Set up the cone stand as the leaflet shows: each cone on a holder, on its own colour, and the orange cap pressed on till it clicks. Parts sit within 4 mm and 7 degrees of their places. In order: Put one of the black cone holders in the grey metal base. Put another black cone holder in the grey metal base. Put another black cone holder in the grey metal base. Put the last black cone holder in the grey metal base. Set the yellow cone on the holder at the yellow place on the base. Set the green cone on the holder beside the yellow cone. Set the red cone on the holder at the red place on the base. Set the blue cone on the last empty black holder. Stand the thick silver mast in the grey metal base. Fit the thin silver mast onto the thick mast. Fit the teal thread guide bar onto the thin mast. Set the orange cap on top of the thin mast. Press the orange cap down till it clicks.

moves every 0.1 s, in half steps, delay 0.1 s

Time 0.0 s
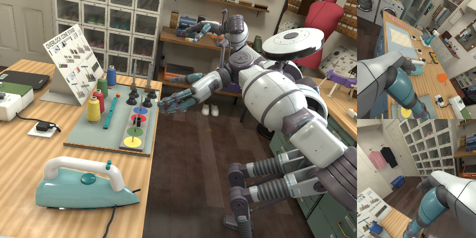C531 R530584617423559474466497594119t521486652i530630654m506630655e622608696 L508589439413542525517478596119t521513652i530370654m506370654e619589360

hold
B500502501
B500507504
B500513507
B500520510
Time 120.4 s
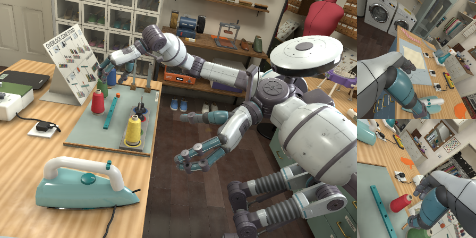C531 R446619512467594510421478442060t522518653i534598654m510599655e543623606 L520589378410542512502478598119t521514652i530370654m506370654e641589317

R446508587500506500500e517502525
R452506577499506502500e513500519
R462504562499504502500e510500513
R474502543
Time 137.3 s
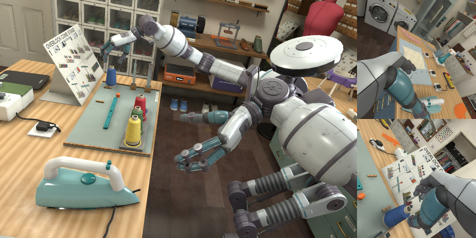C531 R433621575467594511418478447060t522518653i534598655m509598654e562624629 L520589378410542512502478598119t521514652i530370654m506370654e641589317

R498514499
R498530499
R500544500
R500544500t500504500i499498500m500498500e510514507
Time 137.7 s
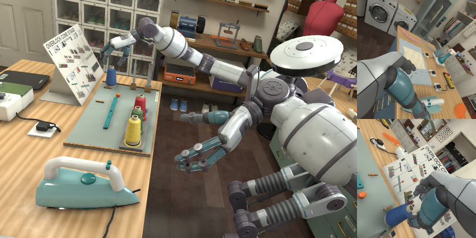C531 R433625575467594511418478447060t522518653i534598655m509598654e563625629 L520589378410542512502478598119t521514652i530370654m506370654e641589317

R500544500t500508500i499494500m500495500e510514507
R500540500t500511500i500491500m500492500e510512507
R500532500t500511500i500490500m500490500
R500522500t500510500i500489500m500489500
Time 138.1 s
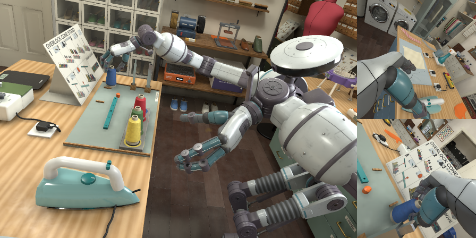C531 R433633575467594511418478447044t522527653i534591655m509592654e565628631 L520589378410542512502478598119t521514652i530370654m506370654e641589317

Rt500497500i500494500m500490500
R500508500t501502499i500498499m500500499
Rt502509497i499496498m500499498
Rt502516497i499496498m500499498
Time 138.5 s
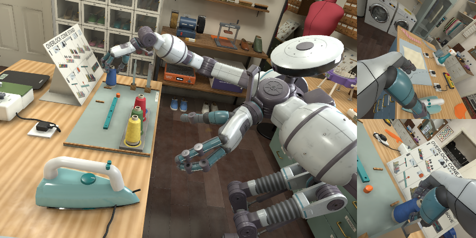C531 R433635575467594511418477447038t521528653i534587655m509587654e566629631 L520589378410542512502478598119t521514652i530370654m506370654e641588317

Rt502513498i499494499m500496499
Ri499492499m499494499
R500502500i499491499
R501484498
R502460495
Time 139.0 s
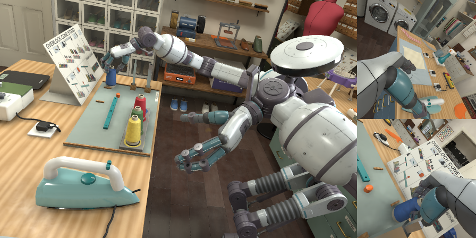C531 R433635575467594511418477447037t521531653i533588655m509588654e566629631 L520589378410542512502478598119t521514652i530370654m506370654e641588317

R517436477
R537426457
R553434436
R563452423e497480501
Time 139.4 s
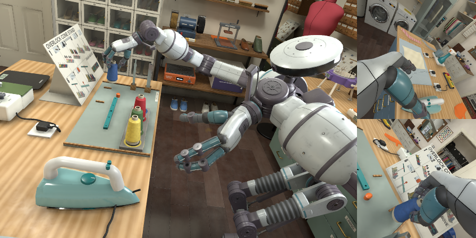C531 R437624570467594511418477447037t521530653i533587655m508587654e564626630 L519589378410542511502478598119t521514652i530370654m506370654e641588317

R567466418e495482498
R567468418e492486494
R567468418e487486490
R568468416e482484486
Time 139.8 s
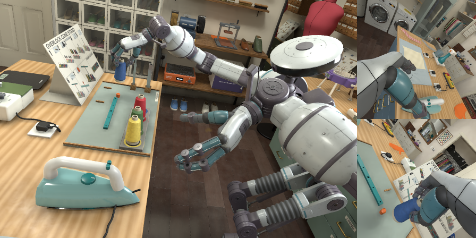C531 R450615554467594511418477447037t521530653i533587655m508587654e563622630 L520589378410542511502478598119t521514652i530370654m506370654e641588317

R567468418e480484482
R567468418e477482479
R567468418e471480472
R567468418e468478468
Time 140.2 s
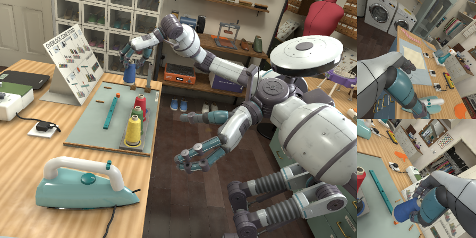C531 R464608536467594511418477447037t521530653i533587655m508587654e560619627 L520589378410542511502478598119t521514652i530370654m506370654e641588317

R565468417e464476462
R563474423e466478463
R548498441e479492478
R529526465
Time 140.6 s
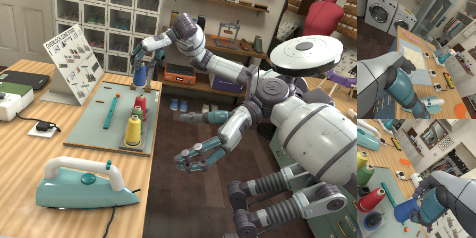C531 R478602519467594511418477447037t521530653i533587655m508587654e553614619 L520589378410542511502478598119t521514652i530370654m506370654e641588317

R512536483
R503532497
R500516500
R500504500
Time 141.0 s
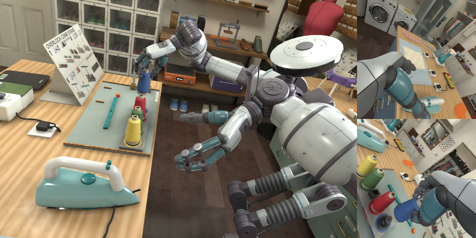C531 R482608514467594511418478447037t521530653i533587655m508587654e552617618 L520590378410542512502478598119t521514652i530370654m506370654e641588317

hold
hold
R498514499499500497500
R496532500501500494500
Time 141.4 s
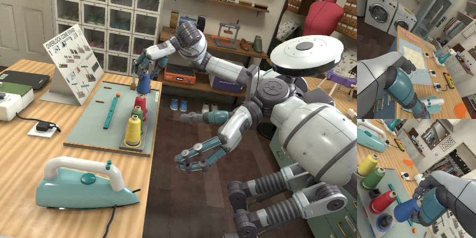C531 R482609514467594511418478447037t521530653i533587655m508587654e552617618 L520589378410542512502478598119t521514652i530370654m506370654e641588317

R497552501
R500562500
R500564500
R500562500e513528510
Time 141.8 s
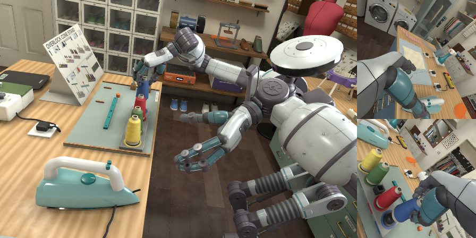C531 R482618514470595511418480447037t521530653i533587655m508587654e553622619 L520590378410542512502478598119t521514652i530370654m506370654e641589317

R500548500e511518509
R502534501t501510498i499494499m500497499e508512506
R500516500t500503500i500498500m500499500
R500508500t500499500i500501500m500501500
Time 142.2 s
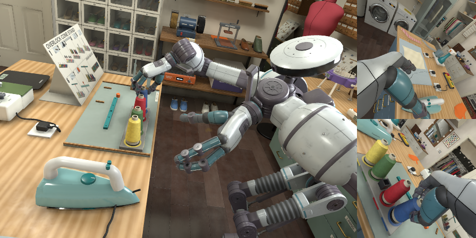C531 R482629514470595511418480447037t521530653i533587655m508587654e556627621 L520589378410542512502478598119t521514652i530370654m506370654e641589317

R500502500
Rt500499500i500501500m500501500
Ri500501500m500501500
Rt500497500i500503500m500503500
Rt501492500i500507500m500507500
Rt501490500i500509500m500510500
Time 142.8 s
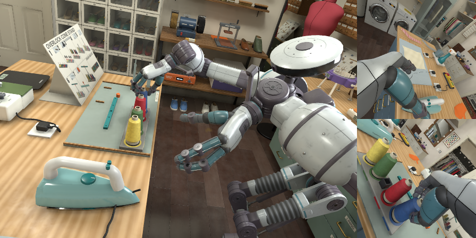C531 R482630514470595511418480447042t521527653i533590655m508589654e556627622 L520589378410542512502478598119t521514652i530370654m506370654e641589317

R500498500t501500500i500499500m501500500
R500484500t499500500i500499500m501500500
R500464500t500498500i500502500m500502500
R500450500t500492500i500508500m500508500
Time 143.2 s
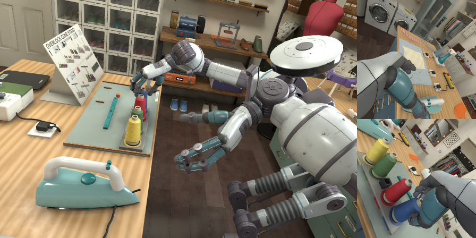C531 R482629514470595511418480447051t522522653i534594655m509594654e556627621 L520589378410542512502478598119t521514652i530370654m506370654e641589317

R501444498t500491500i500508500m500509500
R500452500
R500468500
R500484500
